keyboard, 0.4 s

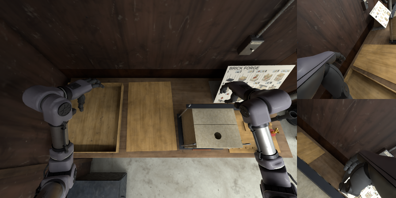R 387 602 253, 0 100 0, -10 0 99, 36, tips 15 21 124, 23 72 125, 5 72 125, -11 40 66, -27 37 59. L -271 573 234, 0 100 0, -50 0 -87, 96, tips 15 25 117, 27 -118 116, 5 -119 117, -17 -119 114, -42 -113 95. Base. Head 0 68. Camera 934, 0 93 37, 100 0 0

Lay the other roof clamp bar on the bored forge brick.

B 10 -20 -1.0
